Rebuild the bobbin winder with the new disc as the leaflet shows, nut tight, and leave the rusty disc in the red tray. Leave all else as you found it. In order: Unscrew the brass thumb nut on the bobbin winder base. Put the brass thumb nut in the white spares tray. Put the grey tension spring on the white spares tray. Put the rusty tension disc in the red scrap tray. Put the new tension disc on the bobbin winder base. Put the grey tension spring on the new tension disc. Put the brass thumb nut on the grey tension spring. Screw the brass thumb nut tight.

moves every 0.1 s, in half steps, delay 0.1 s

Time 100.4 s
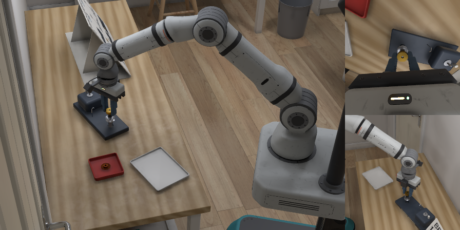C539 R448819646500600500426500568027e530720627

R500500500498622501500
R500500500500622500500
R500500500497624499500
R500500500497624499500
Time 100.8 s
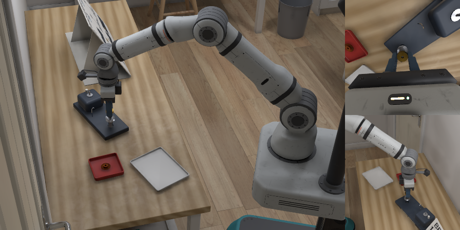C539 R448820646500600501518499598027e530721627

R500500500498622501500
R500500500498622501500
R500500500498622501500
R500500500498622501500
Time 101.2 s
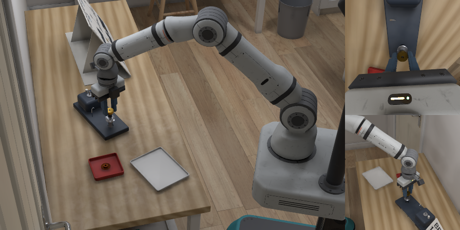C539 R448820646500600500582500557027e530721627

R500500500498624501500
R500500500498596501500
R500500500500548500500
hold
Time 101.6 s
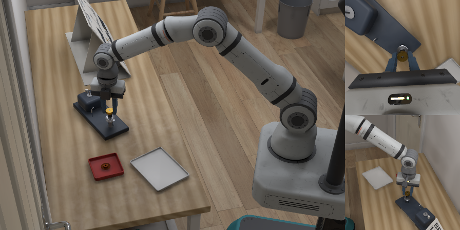C539 R448820646500600500597500474027e530721627

R500498500500502500500
hold
R500498500500500500510
R500498500500500500508
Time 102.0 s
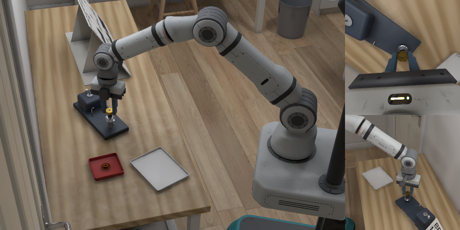C539 R448820646500600500596500472027e530721627

hold
R502500499
R502500499500472500500
R500500500500424500500
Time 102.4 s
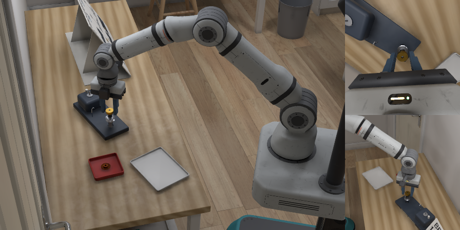C539 R448819646500600500598500479035e530720627

R500500500500390500500
R501500502501380502500
R503500501501378502500
R500498500502378499500
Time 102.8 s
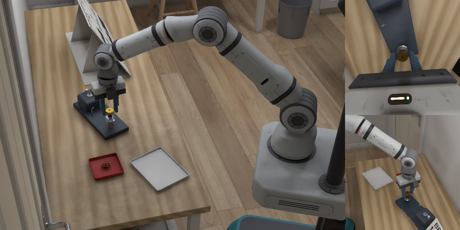C539 R448820646500600500587501549035e530720627

R500500500502378499500
R500500500500378500500
R502500499500376500500
R500498500501376502500
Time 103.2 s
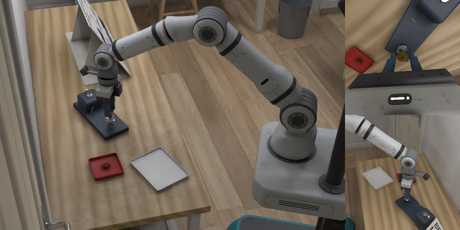C539 R448819646500600500505500600035e530721627

R500500500503378501500
R500498500503378501500
R500500500500378500500
R500500500500378500500
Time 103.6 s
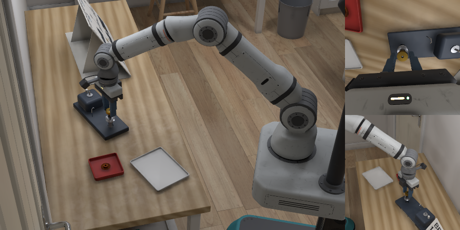C539 R448819646500600500425500566035e530720627

R500500500502378499500
R502498499503376501500
R500500500501376502500
R500500500500378500500
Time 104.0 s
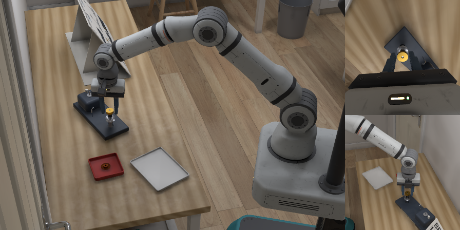C539 R448820646500600500400500493035e530720627

R500500500500378500500
R500500500500378500500
R501498502501404502484
R500498500501452502500
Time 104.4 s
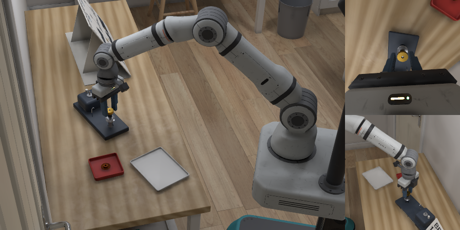C539 R448820646500600500447500415035e530721627

hold
hold
hold
hold
R500500500500526500500
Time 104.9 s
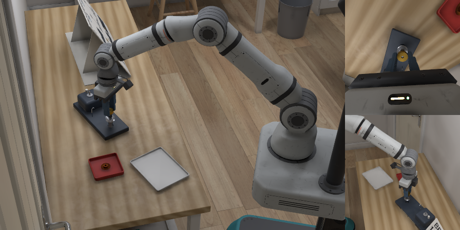C539 R448819646500600500452500412027e530720627

R500500500499574498490
R500500500499610498500
R500500500500620500500
R500500500500622500500
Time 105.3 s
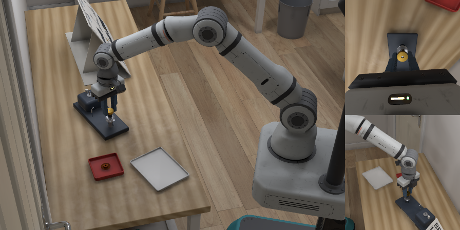C539 R448819646500600500412500453026e530721627

R500500500498622501500
R500500500498622501500
R500500500500622500500
R500500500500624500500
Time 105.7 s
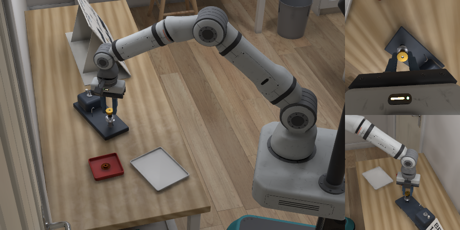C539 R448819646500600500408500539026e530720627

R500500500498624501500
R500500500498622501500
R500500500497622499500
R500500500497622499500
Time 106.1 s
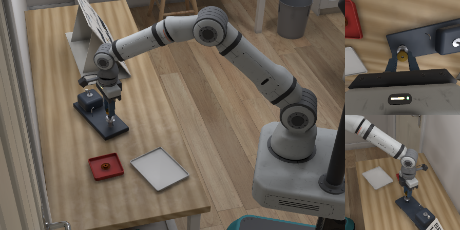C539 R448820646500600501473499596026e530720627

R500500500497624499500
R500500500498624501500
R500500500498622501500
R502500499498622501500
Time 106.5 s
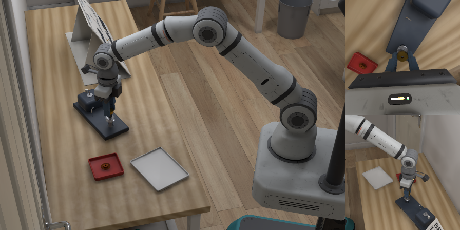C539 R448820646500600500558500581027e530720627

R500500500499626498500
R500500500499626498500
R501500502498624501500
R502500499498624501500
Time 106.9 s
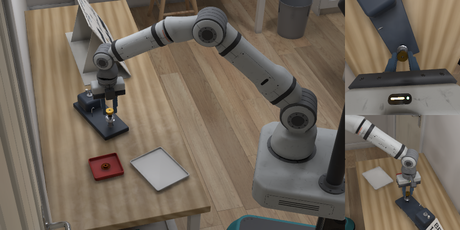C539 R448820646500600500600500505028e530721627

R502500499500624500500
R500500500500598500500
R500500500500550500500
hold
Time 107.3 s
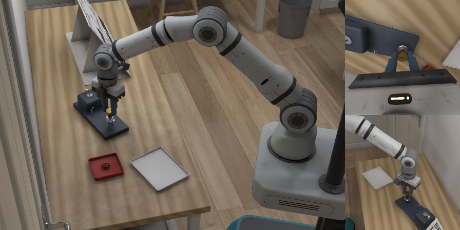C539 R448820646500600500579500438027e530721627

hold
R500500500500502500516
hold
hold
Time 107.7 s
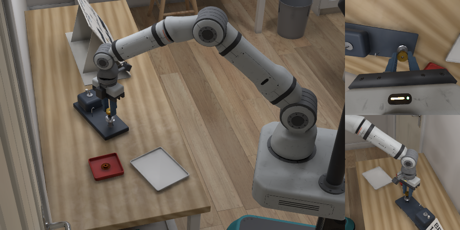C539 R448820646500600500575500434028e530721627

hold
hold
hold
R502496499
R502476499
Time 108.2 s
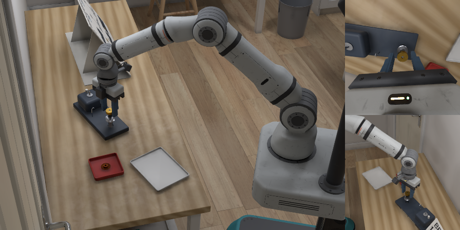C539 R448820646500600500575500433043e530721627

R504458498501494502517
R513456499502470505500
R523466496504444509500
R530472493508424512500
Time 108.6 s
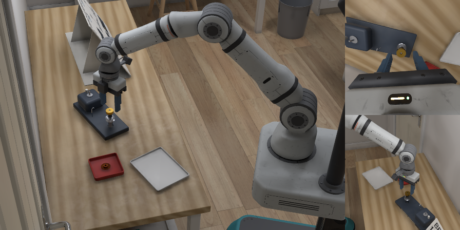C539 R450812645496600501587504451060e536715626

R535478491511414515500
R540482491513410514500
R538482492517408512500
R536480492519408513500
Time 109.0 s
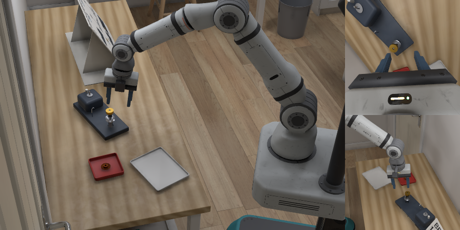C539 R457808644486599504599514505060e544707624

R538480492523408512500
R539480493525410511500
R538482492526412510500
R536482492530414508500
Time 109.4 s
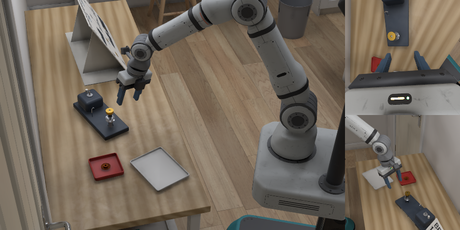C539 R465804642473596506572516568060e556699621

R533484491530420508500
R525486493525438506500
R518490496517458503500
R508496499510478502500
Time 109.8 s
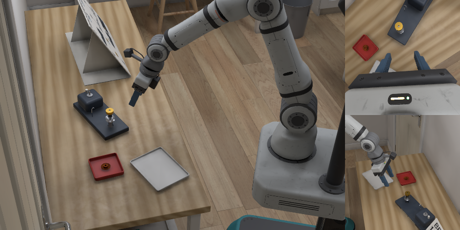C539 R471801640464593508528502596060e567694619

hold
R500500500
hold
hold
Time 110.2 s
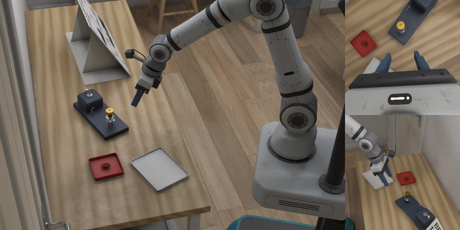C539 R472800640463593509522500598060e569693618

hold
hold
hold
hold
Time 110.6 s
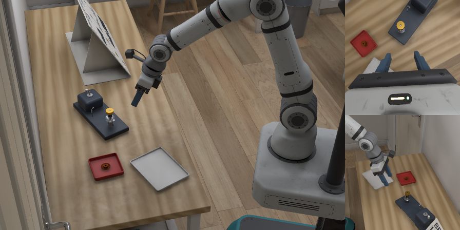C539 R472800640463593509522500598060e569693618

hold
hold
hold
hold
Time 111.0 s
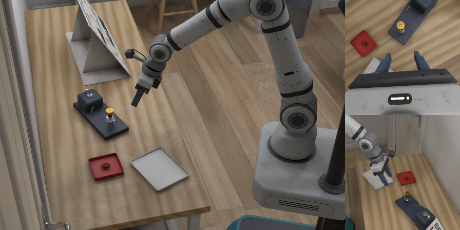C539 R472800640463593509522500598060e569693618

done
